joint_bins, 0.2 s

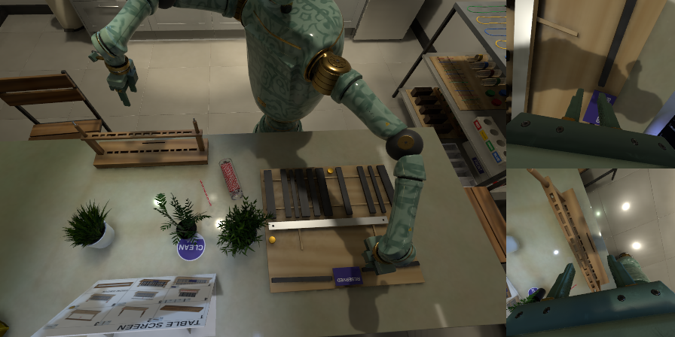R joints 119 19 -112 61 139 -103 -68, 626 -178 321, 10 -7 -99, -67 -74 -1, 60. L joints 107 92 -132 55 130 -74 133, 256 749 84, -3 1 -100, 45 89 0, 27. Torso joints 306. Base. Camera 681 617 1013, -30 -37 -88, -80 60 2

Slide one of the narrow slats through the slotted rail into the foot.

128 129 128 130 128 128 128 139 129 130 130 131 124 126 131 62 128 110 147 123
